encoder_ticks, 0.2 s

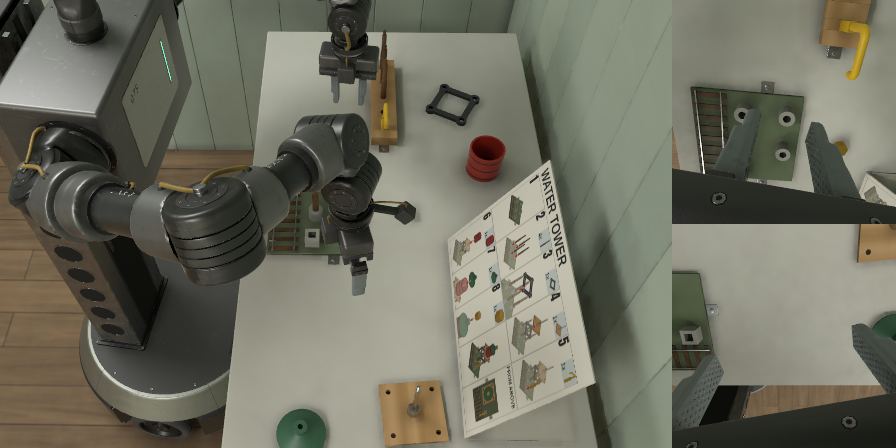R joints 121 27 -116 107 -71 23 147, 510 -210 993, 0 0 -100, 35 -94 0, 110. L joints 119 27 -113 121 -69 18 91, 454 190 969, 0 0 -100, 100 -1 0, 40. Torso joints 674. Base. Camera 582 -835 1989, -9 57 -82, 99 14 0
3427,2352,725,3267,1239,2311,3725,110,3406,2361,761,3423,1262,2248,3084,40,674,0,0,2048

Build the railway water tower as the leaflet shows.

3428,2351,725,3266,1239,2312,3724,110,3418,2444,712,3393,1245,2244,2959,40,674,0,0,2048
